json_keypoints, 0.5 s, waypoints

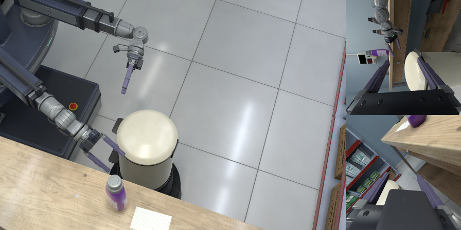R 650 -377 830, 89 -24 -38, -44 -63 -63, 80. L 572 -81 859, 7 -96 -26, -19 24 -95, 80. Camera 946 -926 2340, -9 47 -88, 94 32 8
{"right": {"points": [542.3, -348.5, 875.9, 671.6, -345.7, 862.0, 627.5, -409.2, 798.6]}, "left": {"points": [562.6, 34.8, 890.4, 562.1, -68.9, 812.1, 581.1, -92.7, 906.8]}}

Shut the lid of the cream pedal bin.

{"done": true}
